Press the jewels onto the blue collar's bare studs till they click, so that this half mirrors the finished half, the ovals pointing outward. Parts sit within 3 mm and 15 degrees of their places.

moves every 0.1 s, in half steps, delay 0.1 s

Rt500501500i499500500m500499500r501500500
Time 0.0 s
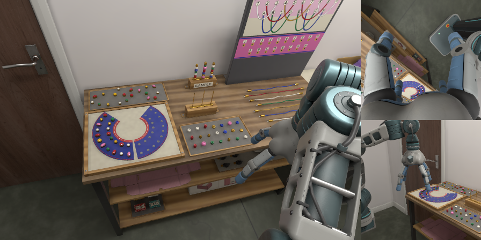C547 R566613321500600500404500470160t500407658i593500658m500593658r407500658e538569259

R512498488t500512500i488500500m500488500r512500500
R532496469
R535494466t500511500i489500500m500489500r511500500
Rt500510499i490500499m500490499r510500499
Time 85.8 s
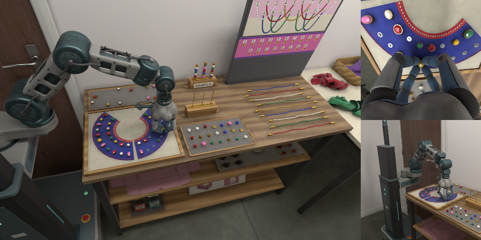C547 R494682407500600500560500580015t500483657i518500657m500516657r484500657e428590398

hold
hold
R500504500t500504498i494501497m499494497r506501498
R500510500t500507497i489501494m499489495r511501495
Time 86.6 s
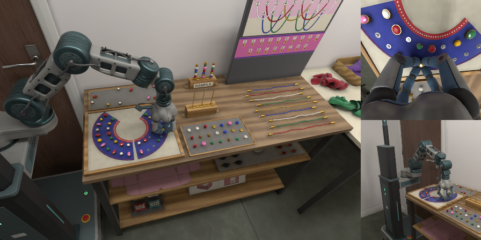C547 R494684407500600500560500580011t500485656i516500656m500515657r486500657e428590398

R500520500i486501493m499487493r513501493
Ri486501493m499487493r512501494
Rm500486493r513500493
hold
R500514500t500506497i490500495m500490495r510500495
R500502500t500502499i496500498m500496498r503500498
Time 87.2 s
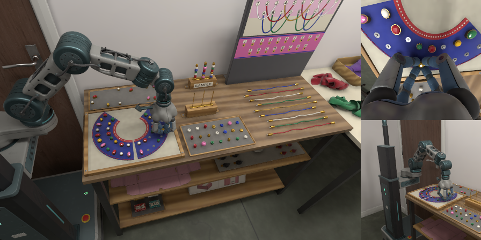C547 R494684407501600500560500580011t500484656i516500656m500515656r486500656e428591398

R500488500t500499500i501500500m500501500r499500500
R496472502t500497500i503500500m500503500r497500500
R491462504500498500500t500498500r498500500
R472472516500494500500t500498501m500504501r495500501
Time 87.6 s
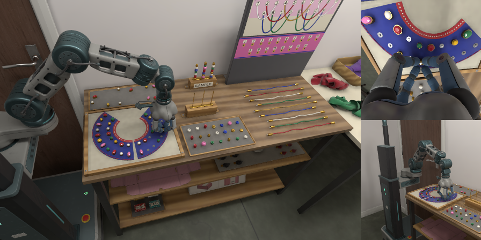C547 R494680408500600500560500580014t500483656i518500656m500516656r484500656e427590398

R451484528500492500500t500498501i502500501m500503501
R425492542500492500500t500498501m500503501
R409496550500492500500
R402500556500490500500r499500500e433460518
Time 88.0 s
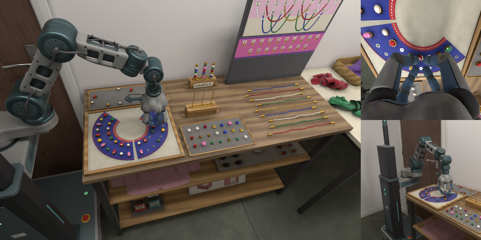C547 R482677414500600500555500583020t500480657i520500657m500519657r480500657e419583401

R401500556499490503500t500499500r499500500
R402500554499492503500
R402500556501492502500
R402500554501492502500
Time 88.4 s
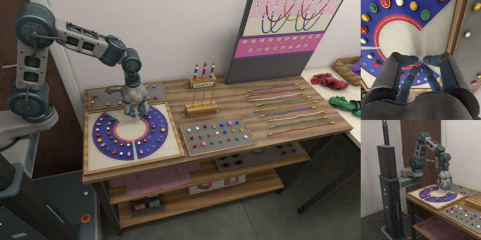C547 R461677426500600500549500587022t500479657i520500657m500520658r480500657e404575405

R402500554501492502500
R402500556500490500500
R401500556498490501500
R402500556499492503500
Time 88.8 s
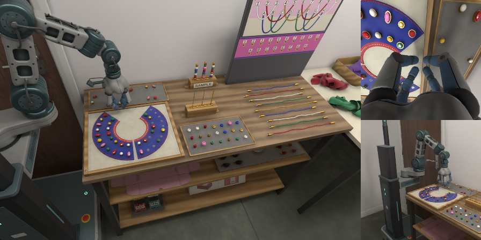C547 R440677438501600500543499590022t500479657i520500657m500520658r479500657e389571408

R402500556501492502500
R402504554501492502500
R403510553501490502500
R416516547501490502500
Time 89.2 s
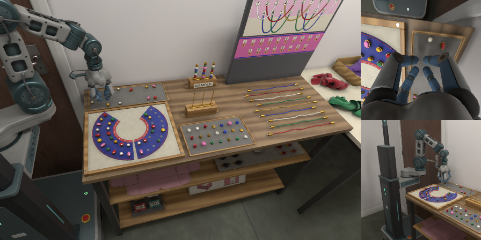C547 R419678449501600500538500592022t500479657i520500657m500520658r479500657e376569411

R429518541498492501500
R448518529498492501500
R466518521501492502500
R484512508
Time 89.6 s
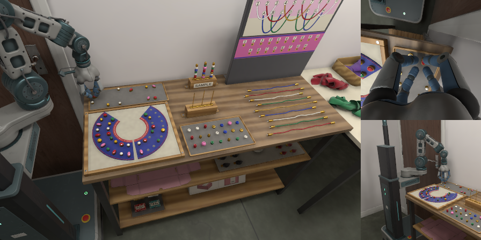C547 R405681457500600499532501595022t500479657i520500657m500520658r479500657e370569415

hold
R500500500
hold
hold
hold
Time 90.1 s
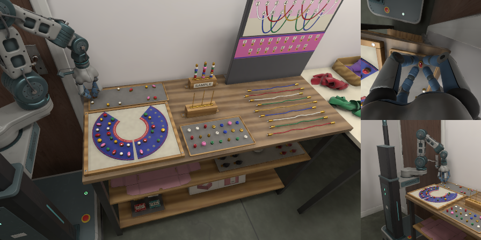C547 R404683457500600500531500595022t500479657i520500657m500520658r479500657e370569416

R513510505499492498500
R523520511499488498500
R518524509500492500500
R508522503
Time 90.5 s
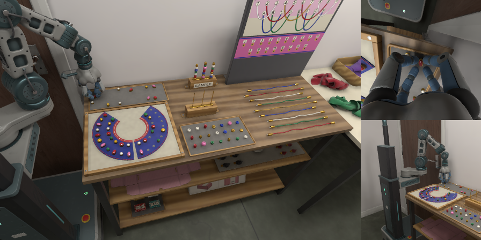C547 R407685459500600499526500597022t500479657i520500657m500520658r479500657e373569418

hold
R500504500
hold
Ri501500500m500501500
Rt500504500i496500500m500496500r504500500
hold
Rt500504500r504500500
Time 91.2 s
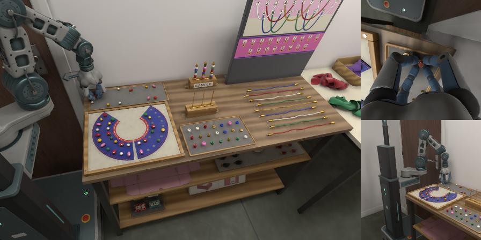C547 R407687459500600500525500597021t500480657i520500657m500520657r480500657e375570421

R499504498t500504500i495500500m500495500r505500500
Rt500499500i501500500m500495500
Ri501500500m500498500r505500500
Rt500502499i498500499m500498499r501500499
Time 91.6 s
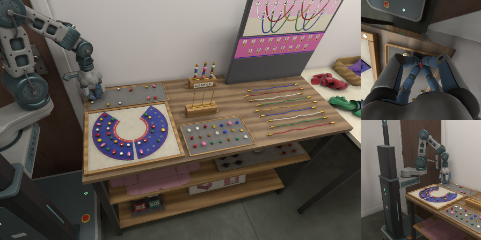C547 R407687459500600500525500597014t500483658i518500658m500515658r485500658e375570420

Rr501500499
R499504498
R500496500t500501500
R500486500
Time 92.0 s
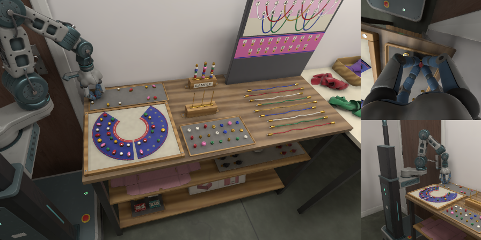C547 R407687459500600500525500597013t500483657i518500658m500515658r485500657e375570420

R501470497500506500500r502500499
R507460492500512500500t500502499
R525460477500522500500
R544466461500528500500
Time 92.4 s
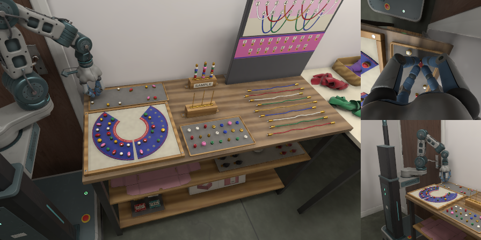C547 R408681458500600500531500595013t500483658i518500658m500515658r485500657e372569417

R565478440500532500500e518498467
R578492427500532500500e534500473
R585500422500532500500e541502478
R585502422498530501500
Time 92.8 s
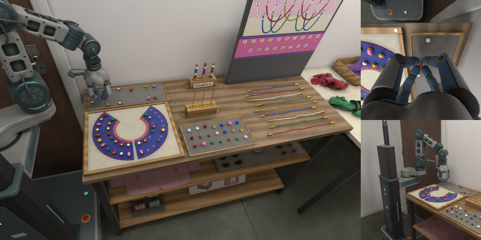C547 R423677445500600500552500585013t500483657i518500658m500515658r485500657e375569410

R585500422498530501500
R586500421499532498500
R585500422499532498500
R585500422499532498500
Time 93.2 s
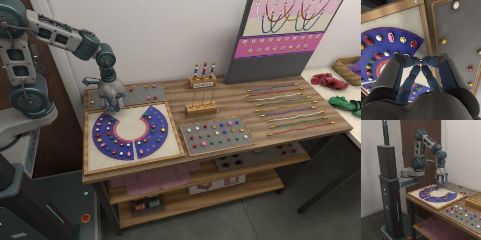C547 R441677428500600500571500571013t500483657i518500658m500515658r485500657e385570406

R585500422499532498500
R585500422499532498500
R585500422500532500500
R585500422500532500500
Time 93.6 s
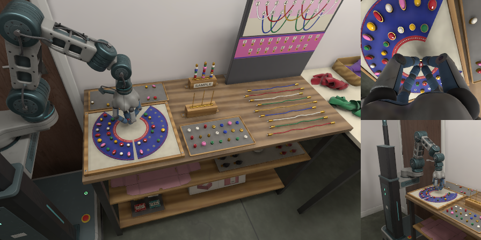C547 R459677411500600500585500552013t500483657i518500658m500515658r485500657e398572401

R585500422499530498500
R583500423499530498500
R574504432501532497500
R564508443501532497500
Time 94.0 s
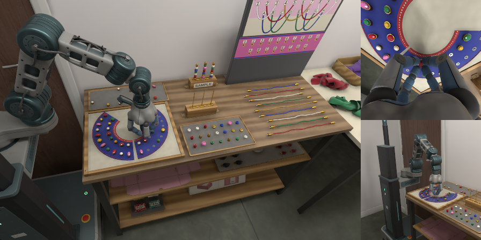C547 R477677395499600500595501531013t500483657i518500658m500515658r485500657e412577394

R545510461499532498500
R529512473499530498500
R514516487499518498500
R505520496
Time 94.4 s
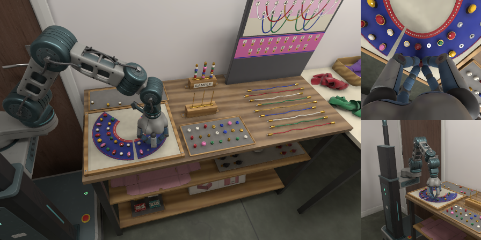C547 R486680387500600500600500510013t500483657i518500658m500515658r485500657e420583390

R501514502
hold
hold
hold
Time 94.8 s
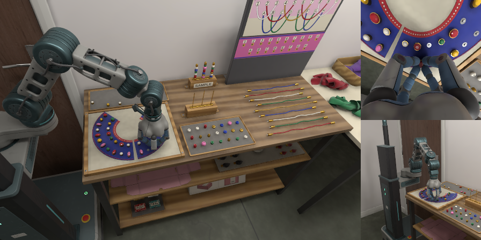C547 R486682387500600500600500509013t500483657i518500658m500515658r485500657e422584390

R500502500t500502499i495501498m499496498r503501498
R499504498t500506498i490501496m499491496r508501496
R499506498t500509495i485501492m499486492r513501493
R500508500t500510495i485501492m499485492r514501493
R500510500i485501492m499486492r514501493
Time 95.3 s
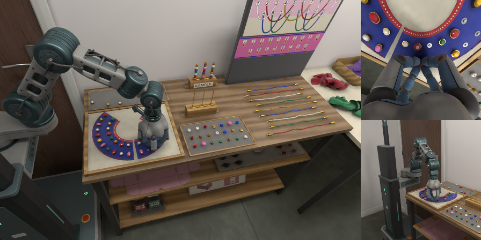C547 R486683387500600500600500509011t500484657i516500657m500514657r486500657e422584390

R500510500t500505498i492501496m499492496r507501496
R500516500t500503498i494501497m499494497r505501497
R500520500501500502500i494501497m499494497r506501497
R498520501t500505498i493501497m498493497r506501497
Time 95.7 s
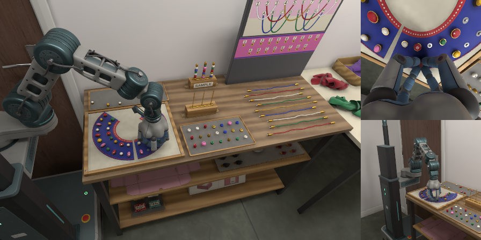C547 R486684387501600500600499509011t500484657i516500657m500514657r486500656e422584390

R498518501i491500496m500492496r508500497
Rt500506498i490500496m500491496r509500496
Rt500507497i489500495m500490495r510500495
R498516501t500506498i491500496m500492496r508500496
R498504501t500502499i497500499m500497499r503500499
R499488503t500499500i501500500m500501500r499500500
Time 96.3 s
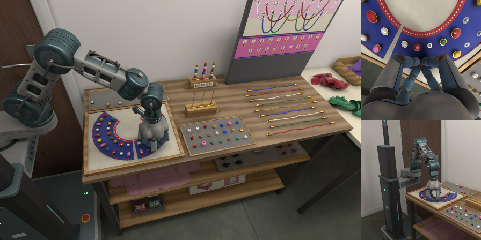C547 R486684387500600500600500509011t500484657i516500657m500514657r486500656e423584389

R498474505500496500500t500498500i502500500m500501500r498500500
R496464511500490500500
R491472528500484500500m500503500r497500500
R489484552500478500500t500499501m500504501r497500501
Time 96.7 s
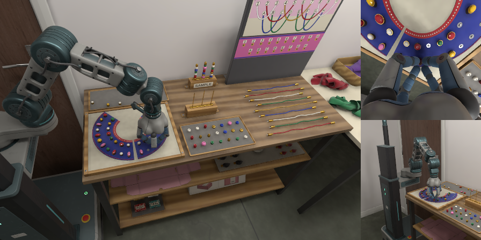C547 R486679388500600500599500514013t500483657i518500657m500515657r484500656e421583390

R484494578500476500500i501500501
R479498596500476500500r498500501e486492540
R477500604500476500500t500499500
R478500602500476500500
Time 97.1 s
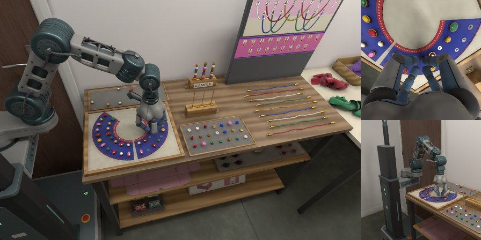C547 R482677406500600500595500531018t500482658i519500658m500518657r482500657e418581397

R477500604500474500500
R477500604500474500500
R478500602500476500500
R478500602500476500500
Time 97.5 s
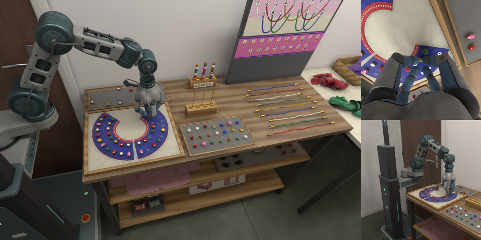C547 R477677428500600500588500548018t500481657i519500658m500518658r482500657e415581408

R478500603500476500500
R477500604501476502500
R477500604501476502500
R478500603502476499500
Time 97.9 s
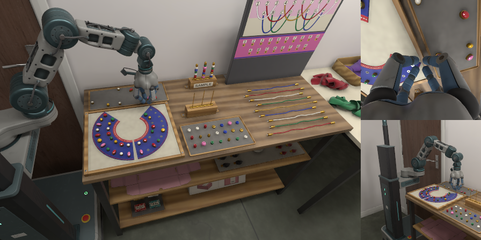C547 R472677450499600500578501563018t500481657i519500658m500518658r482500657e413583419

R478504603502476499500
R477510600500476500500
R481516589500476500500
R483518577502476499500
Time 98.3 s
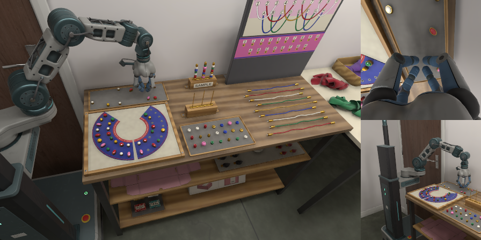C547 R467679471499600499565501576018t500481657i519500658m500518658r482500657e412588431

R488518554502476499500
R492518535502478499500
R495512518502486499500
R498504505500494500500
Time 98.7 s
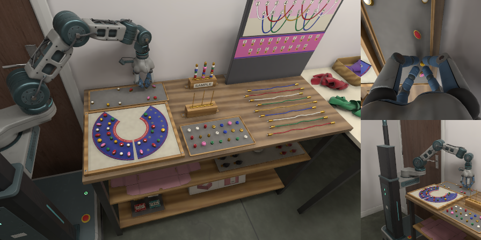C547 R465683482500600500552500585018t500481657i519500658m500518658r482500657e412593438

R500500500
hold
R503502501
R512510501
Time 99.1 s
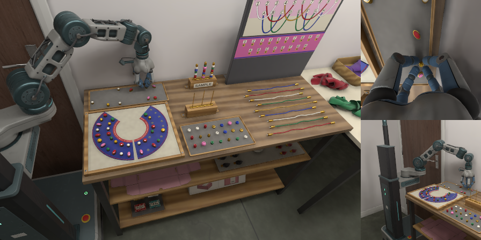C547 R465683482500600500551500586018t500481657i519500658m500518658r482500657e413593439

R521518503501500497500
R517524503
R507522501
hold
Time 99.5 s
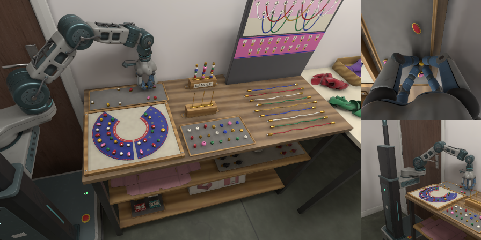C547 R468687483501600500551500586018t500481657i519500658m500518658r482500657e415596440

R500504500
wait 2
Rt500505500i495500500m500495500r505500500
hold
Rt500505500i495500500m500495500
Rt500505500i495500500m500495500r505500500
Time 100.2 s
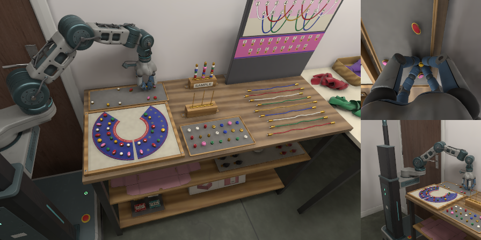C547 R468687483501600500551499586012t500484657i516500658m500516658r484500657e415597440

Rt500501499i498500499m500497499r502500499
R499506498t500501499
R499502498i498500498
R499494498
R499480498
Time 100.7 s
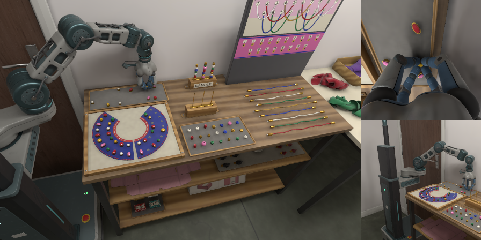C547 R468687483501600500551499586010t500485657i515500658m500514658r486500657e415597440

R500462496500494500500
R502458481500488500500
R507462459500484500500
R510472433500480500500e503470450
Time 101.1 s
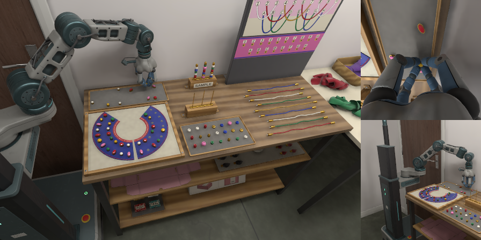C547 R468680480501600500546499589010t500485657i515500657m500514658r486500657e414594438

R513486412501478502500e506468437
R513496398499480503500e505470436
R514500396498480501500
R513500398500478500500
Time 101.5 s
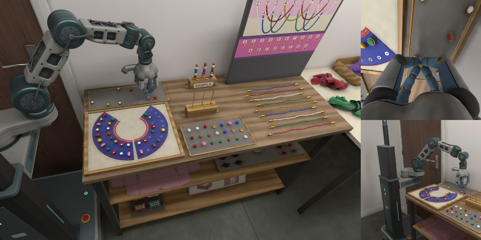C547 R471677461500600501532499595010t500485657i515500657m500514658r486500657e414587426

R514500396500480500500
R514500396498480501500
R515500397498480501500
R515500397500480500500
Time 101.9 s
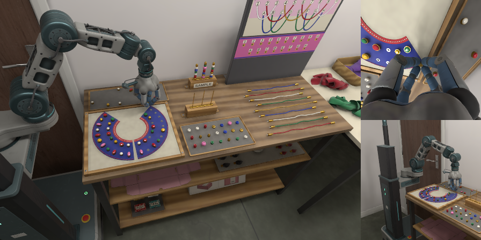C547 R474677439500600501517499599010t500485657i515500657m500514658r486500657e414582413

R514500396500480500500
R514500396498480501500
R515500397498478501500
R513502403500478500500
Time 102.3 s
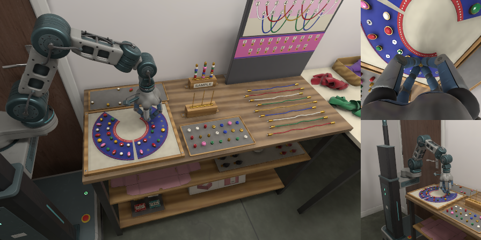C547 R478677417500600500501500600010t500485657i515500657m500514658r486500657e415580401

R512504414500480500500
R509506436500480500500
R506510457497480499500
R503514474497484499500
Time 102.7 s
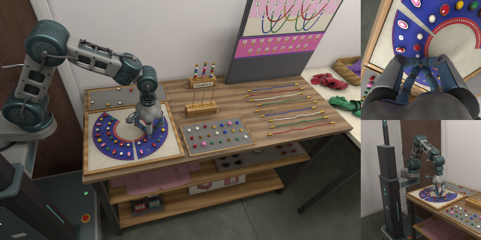C547 R480678400500600501486499599010t500485657i515500657m500514658r486500657e417580391

R502520490
R501518497
hold
R498502501
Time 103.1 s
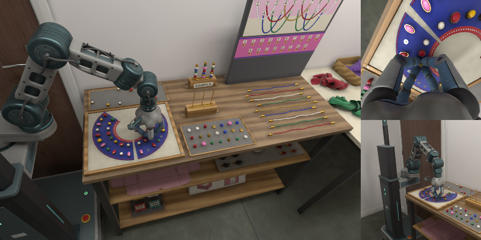C547 R481682398500600500481500598010t500485657i515500657m500514658r486500657e418581390

hold
R500500500
R500502500t500504498i494500498m500493496r506500497
R500506500502500499500t500507496i489500495m500488493r511500494
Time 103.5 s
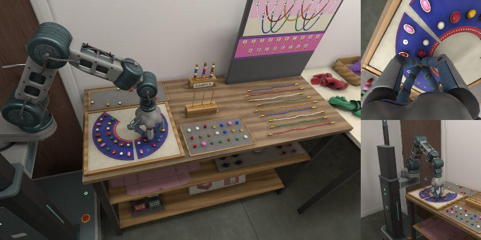C547 R480682398500600500481500598010t500485657i515500657m500514658r486500657e418581390

R499510503t500510495i485500492m500484491r515500492
R498512501
R500516500t500502499i494500497m500495498r503500499
R500524500i497499499m500499500r500500501
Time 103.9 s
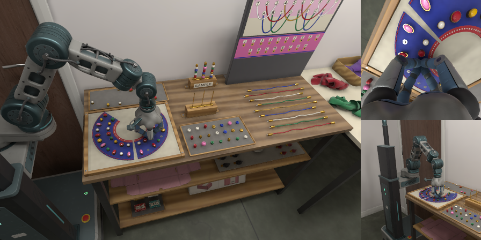C547 R480683398501600501481500598000t500489655i510500655m500508654r492500654e419581390

R500524500m500498499r501500500
R500524500
hold
R500524500
hold
R500514500t500501500i498500499m500499500r501500500
R500498500t500501500i499500500m500500501r500500501
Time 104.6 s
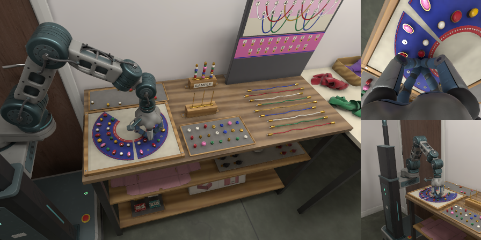C547 R480683398501600501481500598001t500489655i511500655m500509655r492500654e419581390

R501482502499502503500t500498500i502500500m500502500r498500500
R500466504501506502500t500496500i504500500m500504500r496500500e490492494
R499466521500514500500t500494500i506500500m500507500r493500500
R497484541500522500500t500494501i506500501m500507501r492500501
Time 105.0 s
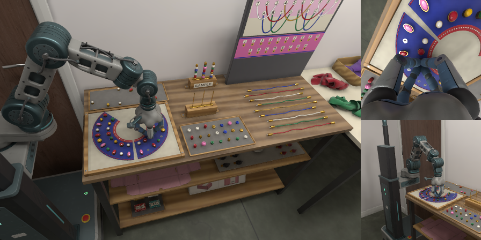C547 R480679399500600501483499599006t500487656i513500656m500511655r490500655e417580390

R498498570500524500500t500495501i506500501m500507501r493500502
R498500589500526500500t500497501i504500501m500505501r495500502
R497498601500526500500t500498501i503500501m500503501r496500502
R496500608500526500500m500502501
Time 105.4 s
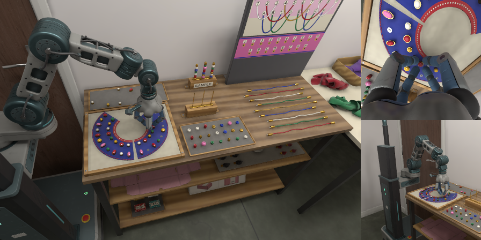C547 R480677412500600501500499600020t500480657i519500657m500519656r482500656e417580397

R496500608500526500500
R495500606500526500500
R497504606502526499500
R497508606502526499500
